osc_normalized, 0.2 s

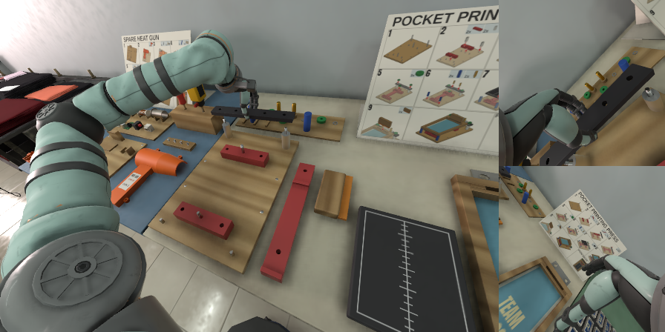R 540 -272 1085, 0 0 -100, 94 34 0, 81, tips 13 -10 103, 18 89 104, 3 90 105. L 570 366 966, 1 0 -100, -97 -22 -1, 29, tips 13 -18 104, 20 -60 105, 6 -60 105. Base. Head 36 35. Camera 201 53 1252, 49 49 -72, 57 -81 -15

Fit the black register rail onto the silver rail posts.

[0.000, 0.000, 0.000, 0.000, 0.000, 0.000, -1.00, 0.000, 0.000, 0.000, 0.000, 0.000, 0.000, 0.000, 0.000, 0.000, -0.023, -0.044, -0.051, -0.009, -0.011, -0.062, 0.65, 0.000, 0.000, 0.000, 0.000, 0.000, 0.000, 0.000, 0.000, 0.000, 0.000, 0.000, 0.000, 0.000, 0.000]
